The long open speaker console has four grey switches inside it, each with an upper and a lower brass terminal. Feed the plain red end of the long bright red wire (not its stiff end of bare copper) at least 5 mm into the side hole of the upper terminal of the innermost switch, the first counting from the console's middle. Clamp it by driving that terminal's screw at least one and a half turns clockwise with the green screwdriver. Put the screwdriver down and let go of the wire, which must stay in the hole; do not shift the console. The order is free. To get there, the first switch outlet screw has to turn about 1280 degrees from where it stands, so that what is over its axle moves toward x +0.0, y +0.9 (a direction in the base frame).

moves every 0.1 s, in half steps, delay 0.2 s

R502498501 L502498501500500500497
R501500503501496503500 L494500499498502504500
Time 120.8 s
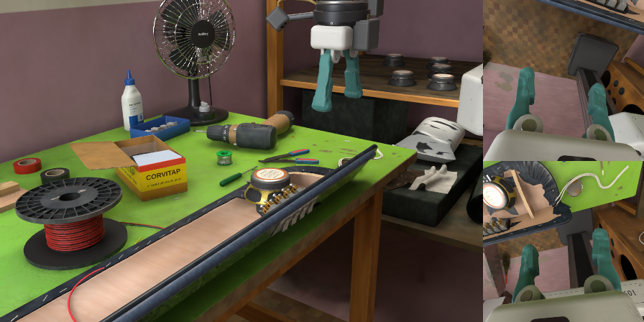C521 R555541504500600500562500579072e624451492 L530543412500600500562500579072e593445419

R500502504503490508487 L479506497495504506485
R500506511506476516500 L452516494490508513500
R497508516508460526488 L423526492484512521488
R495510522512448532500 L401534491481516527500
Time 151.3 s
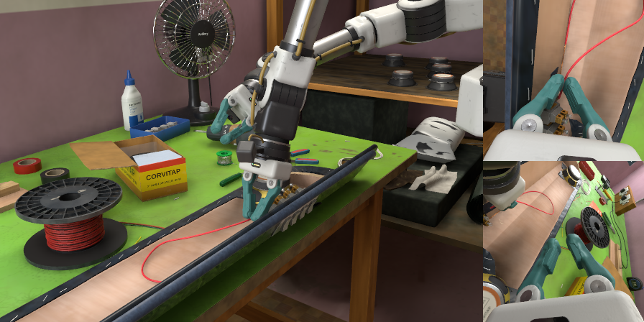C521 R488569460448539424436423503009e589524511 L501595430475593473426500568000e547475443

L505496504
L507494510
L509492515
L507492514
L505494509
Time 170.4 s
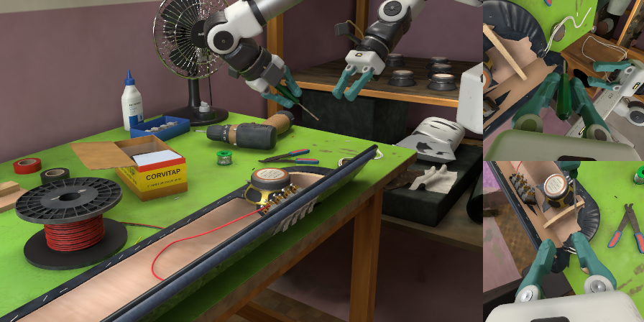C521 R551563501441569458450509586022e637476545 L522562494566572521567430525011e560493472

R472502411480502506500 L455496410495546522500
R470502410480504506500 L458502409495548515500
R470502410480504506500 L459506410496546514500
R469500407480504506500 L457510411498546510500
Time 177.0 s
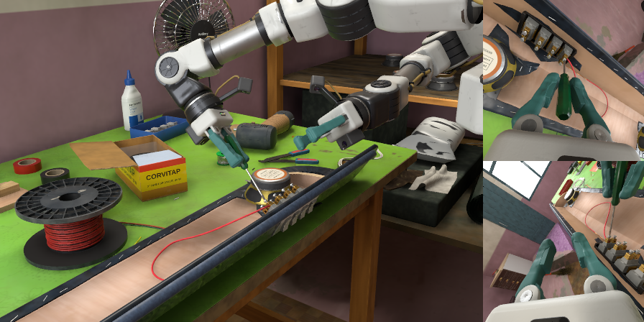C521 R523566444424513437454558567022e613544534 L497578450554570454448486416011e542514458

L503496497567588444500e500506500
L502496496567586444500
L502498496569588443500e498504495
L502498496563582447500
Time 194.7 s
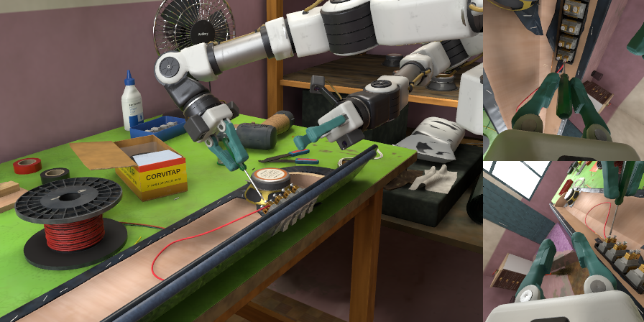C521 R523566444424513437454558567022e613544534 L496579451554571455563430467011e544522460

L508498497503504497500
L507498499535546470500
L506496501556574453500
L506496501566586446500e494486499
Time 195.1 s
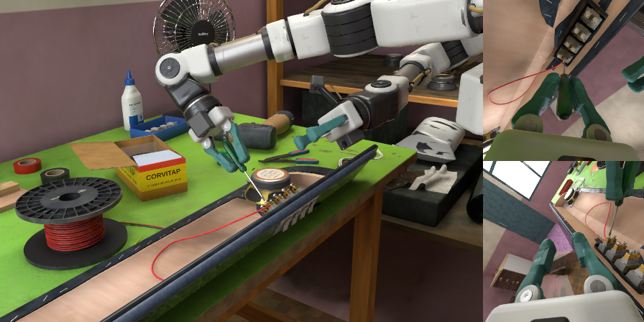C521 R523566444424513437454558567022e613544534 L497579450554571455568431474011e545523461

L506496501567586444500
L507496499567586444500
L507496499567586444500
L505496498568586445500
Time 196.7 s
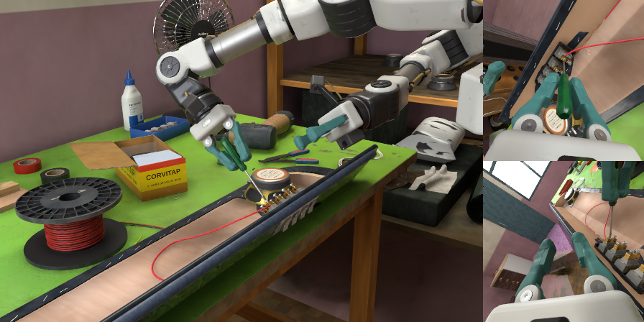C521 R523566444424513437454558567022e613544534 L497578449554571454428567519011e543514459

L504498500
hold
hold
L502496501
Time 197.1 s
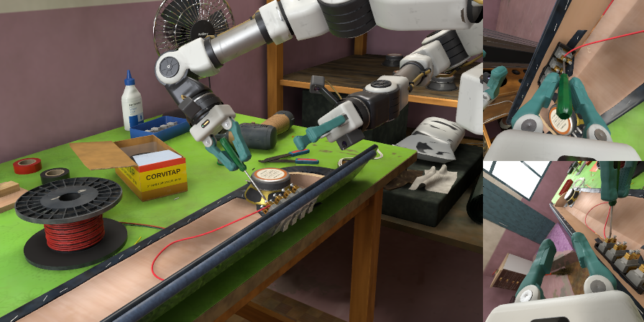C521 R523566444424513437454558567022e613544534 L497578449554571454429567520011e543514459

L500496500497494503500
L501496503476468520500
L504496502454438539500
L505496502437418553500
L505498502433414556500
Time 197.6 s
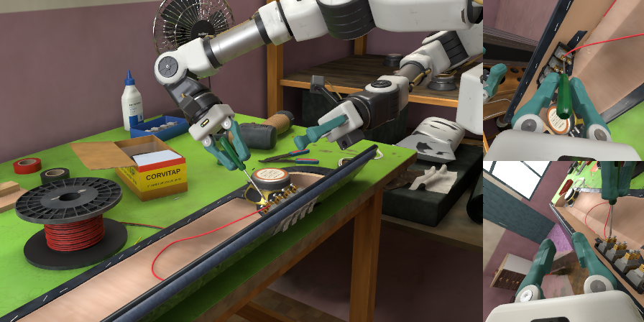C521 R523566443424513437454558567022e613544534 L497578450555570455423563505011e542515459

L505500502432412555500
L505500502433412556500
L504500502433412556500
L503498503433414556500
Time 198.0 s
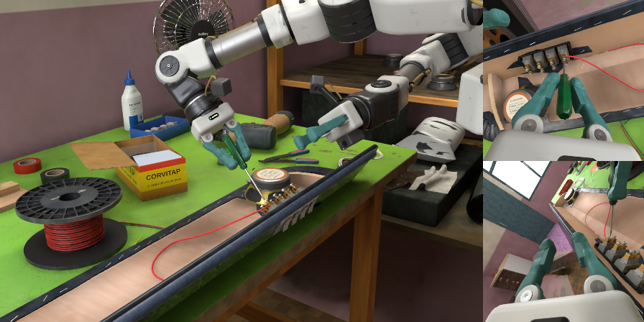C521 R523566444424513437454558567022e613544534 L497578450555570455423521440011e543517460

L501500503432414555500
L502500501432414555500
L502500501433414556500
L502500501433412556500
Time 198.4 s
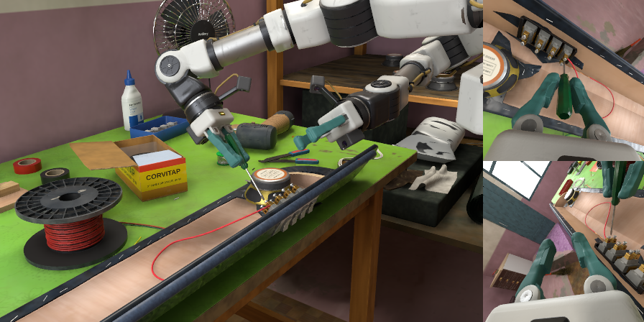C521 R523566444424513437454558567022e613544534 L497578451555570455471465411011e544519460

L502500501433412556500
L501500498432412555500
L501500498432414555500
L501500498435418552500
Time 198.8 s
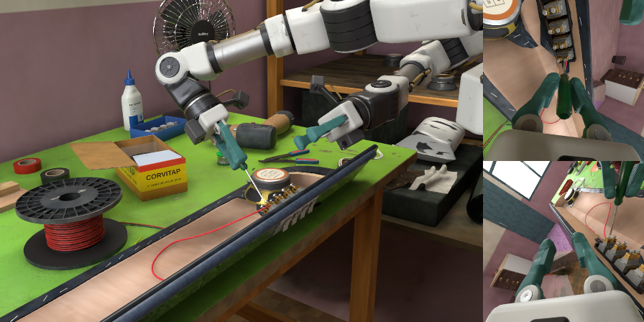C521 R523566444424513437454558567022e613544534 L497579451555571455537432437011e544521460

L503498497458446536500
L506500496485480513500
L508498497521526483500
L507498499548560462500
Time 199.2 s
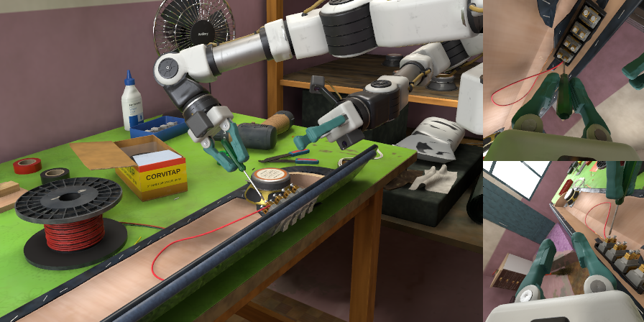C521 R523566444424513437454558567022e613544534 L496579450554570454574434487011e544523460

L506496501562582449500
L506496501568588445500
L506496501569588443500
L507496499569588443500
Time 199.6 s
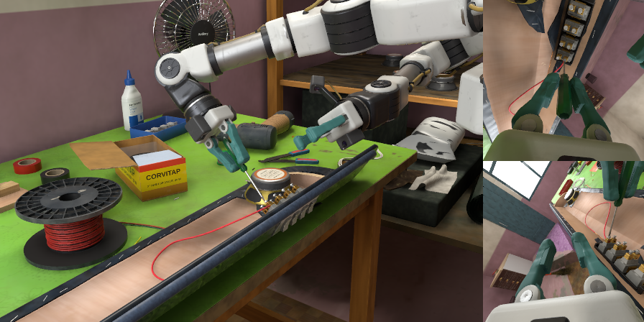C521 R523566444424513437454558567022e613544534 L497579450554571454544430444011e544521461

L507496499567588444500
L505494498567588444500
L506496496567586444500
L504496495568586445500e496482494
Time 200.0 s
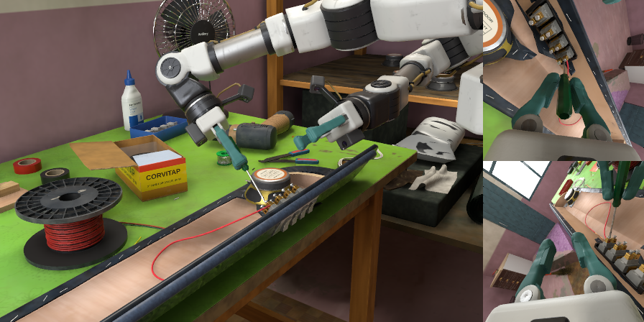C521 R523566444424513437454558567022e613544534 L497579450554570455478460411011e544519461

L504496495568586445500
L503496497568586445500
L503496497567586444500
L503496497568588445500
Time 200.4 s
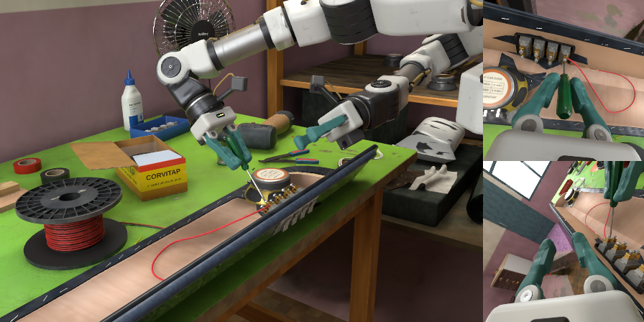C521 R523566444424513437454558567022e613544534 L497578450554571455426514434011e544516460

L502498496569588443500
L502498496563580447500
L501496498542556464500
L500496500514520489500
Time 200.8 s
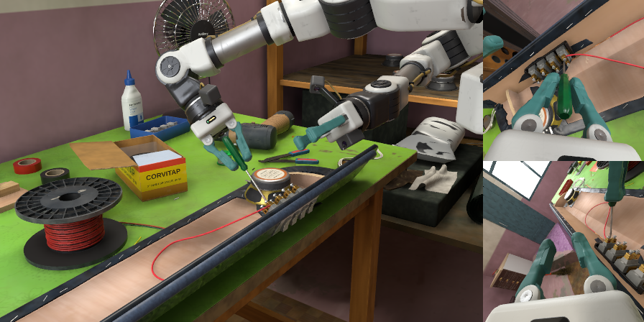C521 R523566444424513437454558567022e613544534 L497578449555571455420560498011e542514459

L501496503479474517500
L503496503453438540500
L505498502438420551500
L507498503433414556500
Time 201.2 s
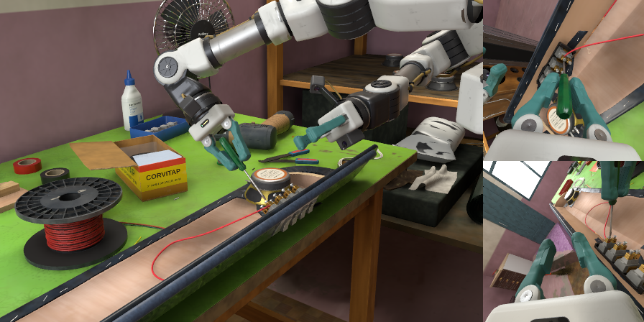C521 R523566444424513437454558567022e613544534 L497578450555570455420560497011e542515458

L505498502432414555500
L505498502433412557500
L504500502433412556500
L503500503433412556500
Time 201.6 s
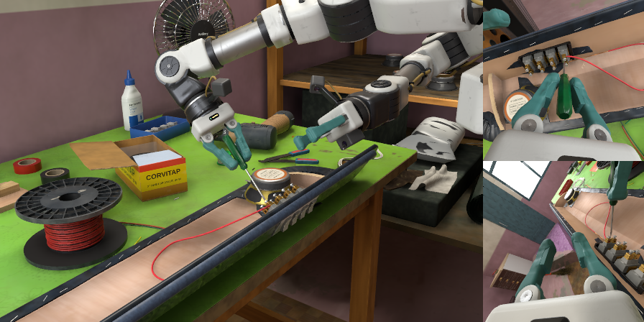C521 R523566444424513437454558567022e613544534 L497578450555570455427514434011e543517460

L501500503432414555500
L502500501432412555500
L502500501433414556500
L502500501433412556500
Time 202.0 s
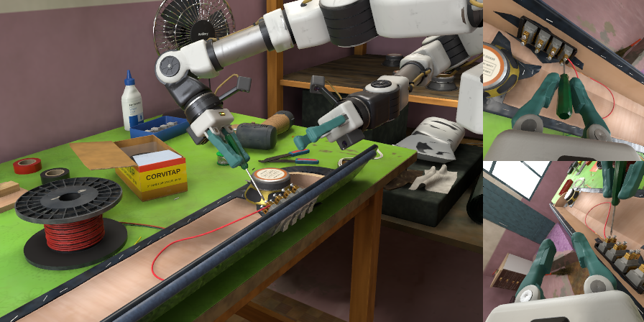C521 R523566444424513437454558567022e613544534 L497579451555570455471465411011e544519460

L502500501432414555500
L500500500432412555500
L501500498432412555500
L502500496437418553500
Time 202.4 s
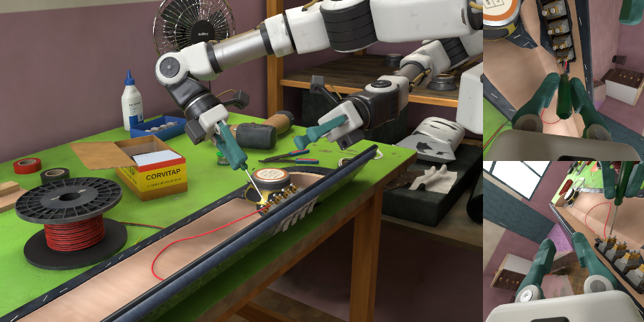C521 R523566444424513437454558567022e613544534 L497579451555570455536431437011e544521460

L503498497457444538500
L505498498485480515500
L507498499518524484500
L507498499543558462500
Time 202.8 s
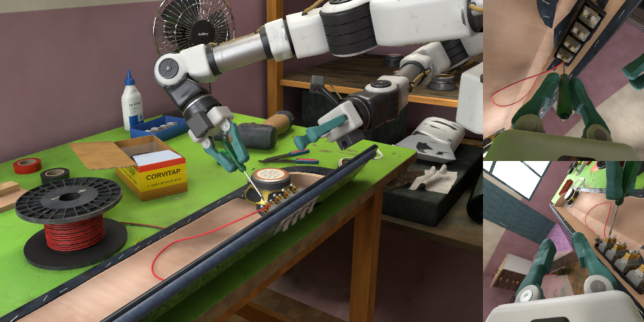C521 R523566444424513437454558567022e613544534 L496579450554571455574435487011e544522460

L506498501559576452500
L506496501562580449500
L506496501562580449500
L507496499562580449500
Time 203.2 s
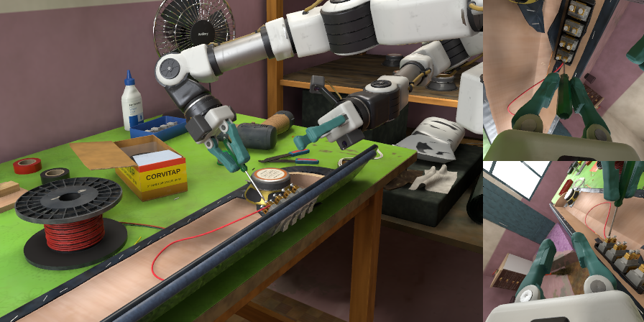C521 R523566444424513437454558567022e613544534 L497579450555570455546430446011e544521460

L505496498562580449500
L505496498564582450500
L506496496565582448500
L505496498559576452500
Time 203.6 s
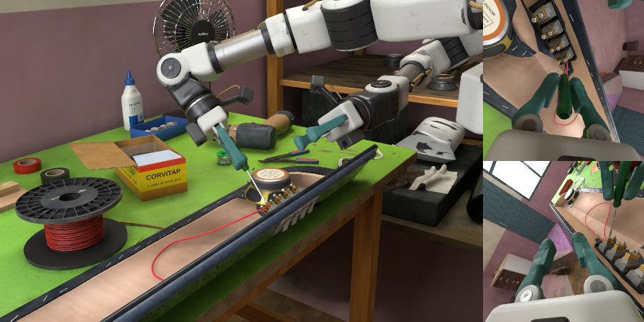C521 R523566444424513437454558567022e613544534 L497579450555570455486454412011e544519461

L505496498539552467500
L505496498518524484500
hold
hold
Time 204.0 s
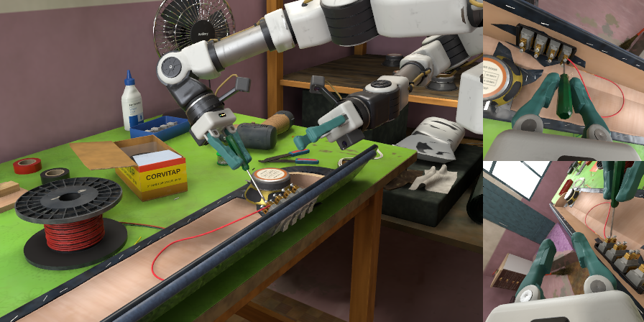C521 R523566444424513437454558567022e613544534 L498579450554571455442493419011e544517461

hold
L499496502499498502500
L496494505
L493492506
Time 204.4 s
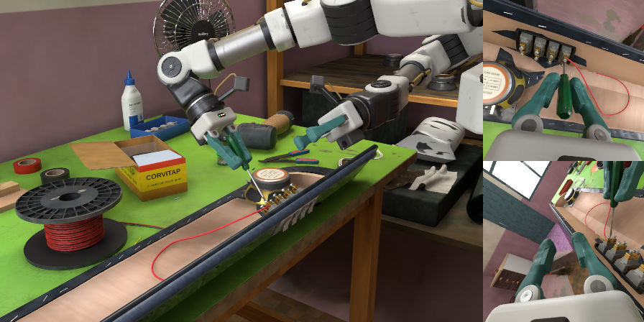C521 R523566444424513437454558567022e613544534 L498578450555571455441494420011e544518461

L494492504
L498494504
hold
L504496502
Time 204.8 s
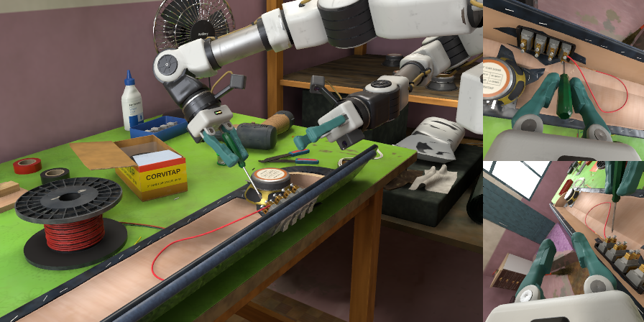C521 R523566444424513437454558567022e613544534 L496578451554571455441494419011e543518459

hold
hold
L505498498
L506496496499498502500
L509496495497494503500
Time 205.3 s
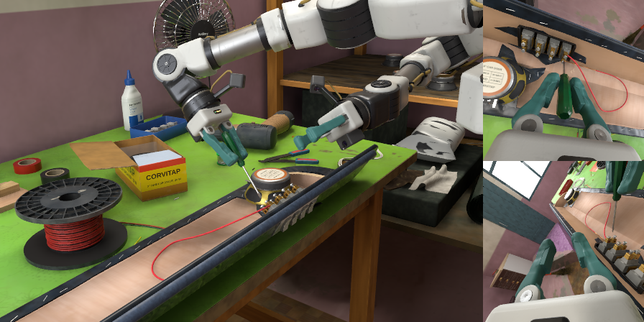C521 R523566444424513437454558567022e613544534 L496577451554571455441494419011e543518459

L509498495494494504500
L509500495494494504500
L508500497496494505500
L505500498
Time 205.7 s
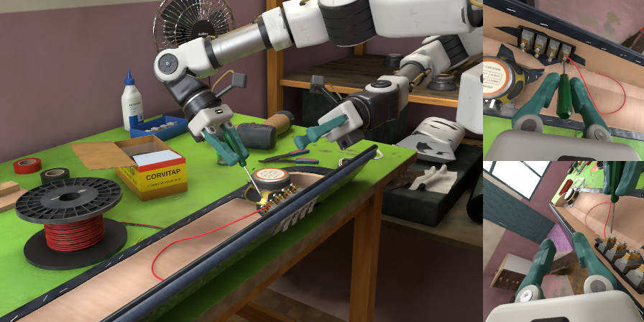C521 R523566444424513437454558567022e613544534 L497577451555571455444491418011e544518460

L505500498
L505500498
hold
L505498498
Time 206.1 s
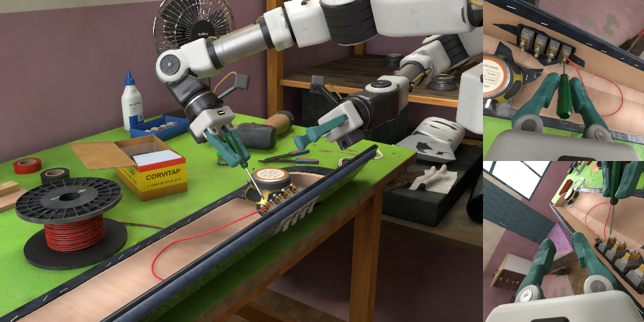C521 R523566444424513437454558567022e613544534 L497578450555571455446489416011e544517461

L505498498
hold
L504498500
L505500498
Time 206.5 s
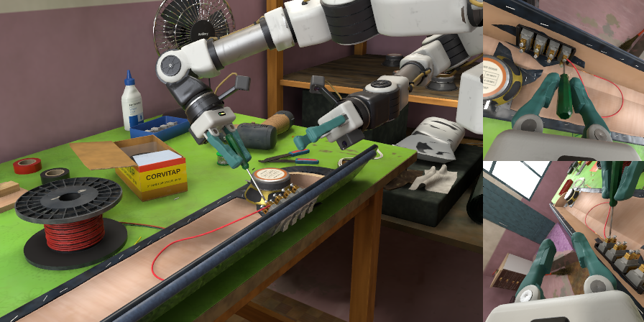C521 R523566444424513437454558567022e613544534 L498578450555571455446489417011e544517461

hold
L503498499
hold
hold
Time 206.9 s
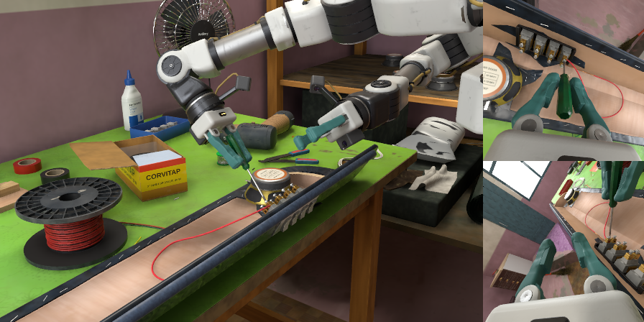C521 R523566444424513437454558567022e613544534 L498578450555571455446489417011e545517461

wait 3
L504498500497498501500
L506498501501502498500
L504498500519526482500
L503498497542554466500
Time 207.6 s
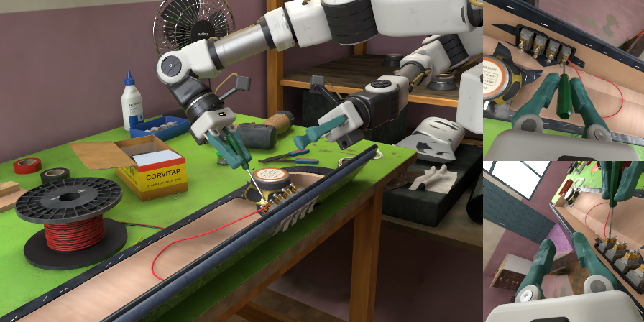C521 R523566444424513437454558567022e613544534 L498578450555571455446488417011e545517461

L502496495555572455500
L502496495559576452500
L502498495560578450500
L502498496560578450500
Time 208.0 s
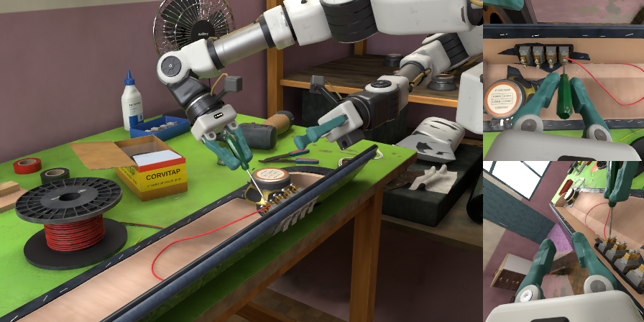C521 R523566444424513437454558567022e613544534 L498578449554571455420528447011e544516461

L502500496561578451500
L501500498558572454500
L500498500538548469500
L499496502514516489500
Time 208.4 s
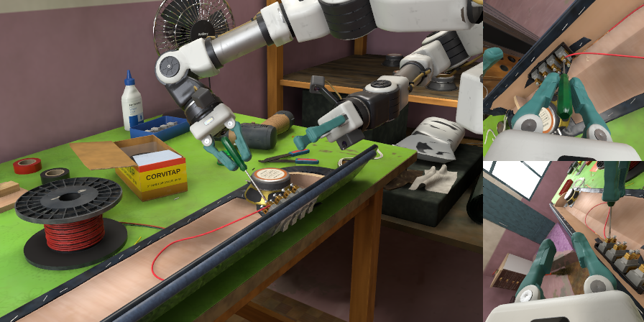C521 R523566444424513437454558567022e613544534 L497578449554571455423564507011e543514459

L501496503479474517500
L504496502452438540500
L507496503437418553500
L507496503433414556500
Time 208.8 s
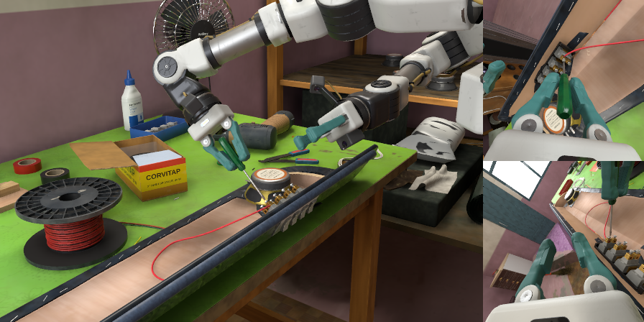C521 R523566444424513437454558567022e613544534 L497578449555570455420560496011e542515459

L507496503433414556500
L505498502433414556500
L505500502432412555500
L505500504432412555500
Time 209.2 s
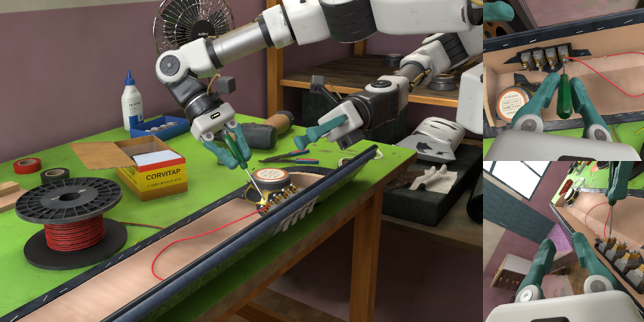C521 R523566444424513437454558567022e613544534 L497578450554571455427514433011e544517461

L503500503433414556500
L503500503433414556500
L504500502433414556500
L503500503432412555500
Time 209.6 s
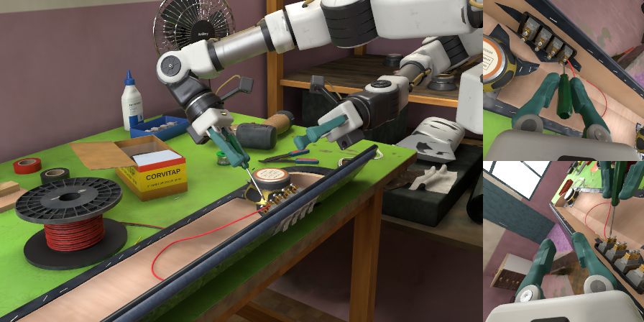C521 R523566444424513437454558567022e613544534 L497578451554571455487454412011e545519461

L501500503432412555500
L500500500433412556500
L501502498433412557500
L501500498437418553500
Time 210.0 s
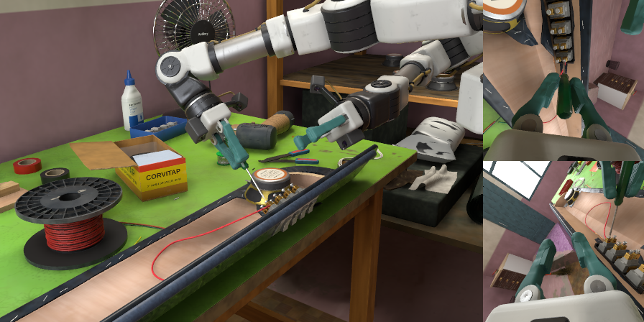C521 R523566444424513437454558567022e613544534 L497579451555570455544430444011e544522460

L503500499456444535500
L505500498484480512500e495496496
L507500499521526483500
L507496499548562460500
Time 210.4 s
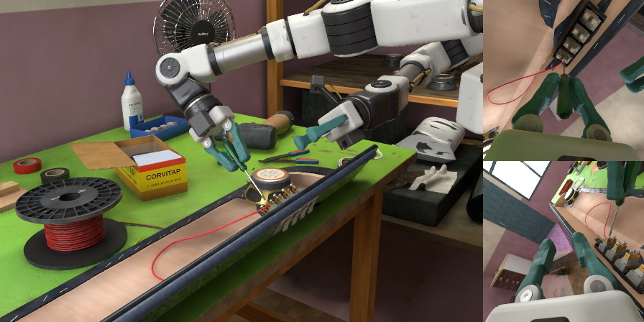C521 R523566444424513437454558567022e613544534 L497579451555570455574434488011e544523460

L507494499565582448500
L508494497568586447500
L508494497568588445500
L506496496567588444500
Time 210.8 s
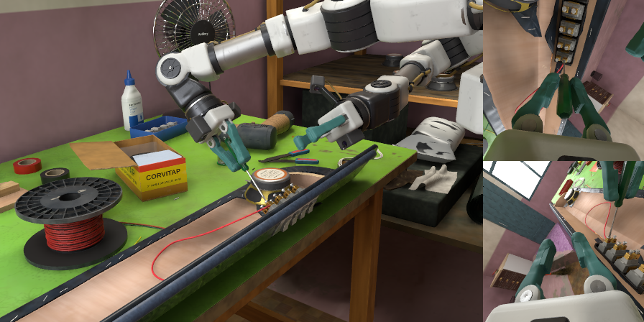C521 R523566444424513437454558567022e613544534 L498579451555571455528434430011e545520461

L506496496567590443500
L504496495563582447500
L503496497544556465500
L505498498521526483500
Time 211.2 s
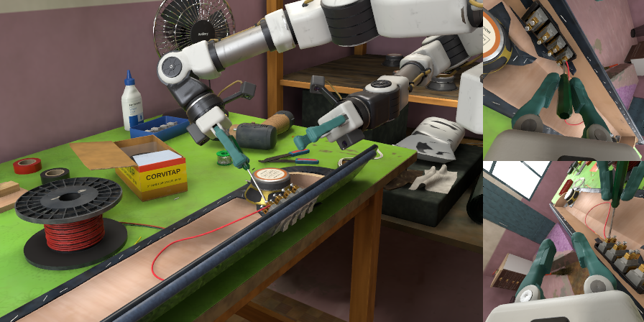C521 R523566444424513437454558567022e613544534 L498578450554570454470465411011e545517461

hold
L504498500
hold
hold
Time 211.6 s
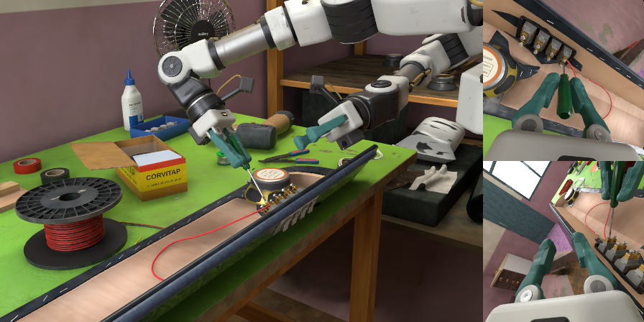C521 R523566444424513437454558567022e613544534 L498578450554570454457476413011e545517461

L505498498514516489500
L503498497528534477500
L504498495537546471500
L504498495535544472500
L503498497523530482500
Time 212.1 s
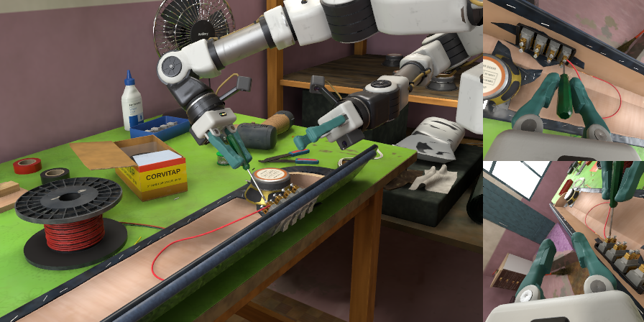C521 R523566444424513437454558567022e613544534 L498578450555571455441494420011e544516461

L503498497510514492500
hold
hold
R510498507 L501492503
